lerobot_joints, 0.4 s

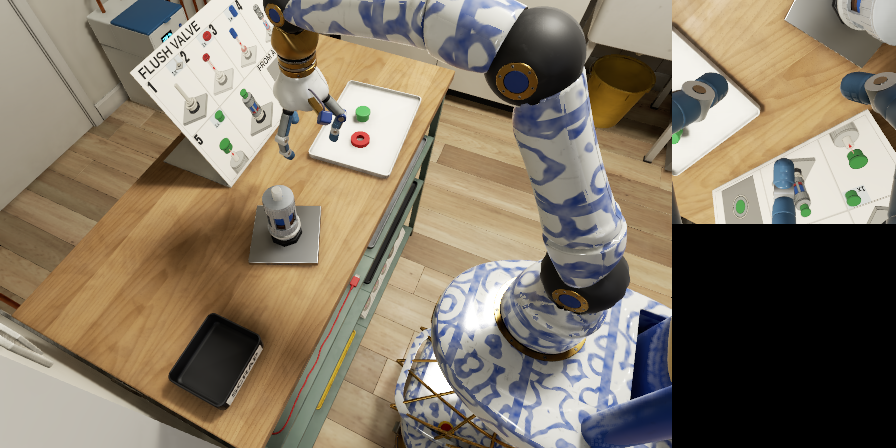R joints 11 26 2 77 -1 76 -32, 561 -82 189, 1 -1 -100, 92 40 0, 85, tips 0 -50 147, 44 25 147, -44 25 147. Torso joints 483. Base. Camera 248 400 761, 26 -48 -84, -90 -44 -3
{"j1.pos": 10.7, "j2.pos": 26.4, "j3.pos": 2.4, "j4.pos": 76.7, "j5.pos": -1.4, "j6.pos": 76.4, "j7.pos": -32.1, "grip.pos": 60, "thumb_x.pos": 0.0, "thumb_y.pos": -50.3, "thumb_z.pos": 146.5, "index_x.pos": 43.9, "index_y.pos": 25.4, "index_z.pos": 146.6, "middle_x.pos": -43.7, "middle_y.pos": 25.2, "middle_z.pos": 146.7, "t1.pos": 483.2, "forward.pos": 0.0, "left.pos": 0.0, "turn_left.pos": 0.0}

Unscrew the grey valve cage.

{"j1.pos": -0.3, "j2.pos": 25.4, "j3.pos": 1.7, "j4.pos": 78.2, "j5.pos": -0.7, "j6.pos": 75.9, "j7.pos": -5.6, "grip.pos": 60, "thumb_x.pos": 0.0, "thumb_y.pos": -50.5, "thumb_z.pos": 146.5, "index_x.pos": 44.5, "index_y.pos": 25.2, "index_z.pos": 146.0, "middle_x.pos": -44.0, "middle_y.pos": 25.6, "middle_z.pos": 146.3, "t1.pos": 483.2, "forward.pos": 0.0, "left.pos": 0.0, "turn_left.pos": 0.0}
